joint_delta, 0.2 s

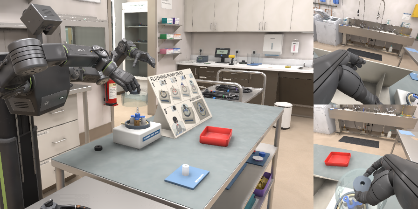R joints 118 37 -101 120 64 -69 128, 519 -28 1127, 24 52 -82, 91 -42 0, 20, tips 12 18 104, 13 62 105, 5 38 53, -9 35 47, -18 35 43. L joints 9 75 28 122 95 -62 59, 456 302 1199, 26 -75 -61, -96 -23 -14, 81, tips 13 10 103, 18 -89 104, 3 -89 105, -11 -90 102, -24 -88 86. Torso joints 703. Base. Camera 898 -1101 1345, -25 94 -24, 97 26 1

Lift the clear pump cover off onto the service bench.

R499608485549488521453485t501517496i502483496m500500500r500500500l500500500 L499498501501499499500500 B500500500
